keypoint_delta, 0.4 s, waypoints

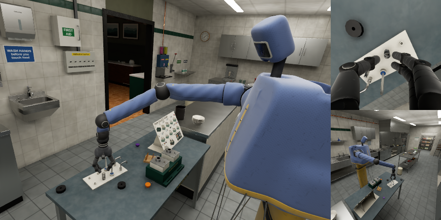R -352 822 1023, 0 100 -1, -97 0 -24, 30, tips 0 -27 176, 15 25 178, -15 26 178. Base. Camera 921, 3 34 94, 100 -8 0

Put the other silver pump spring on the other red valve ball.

R501540500504499501496499498t500501500i500500500m500500500 B500500500
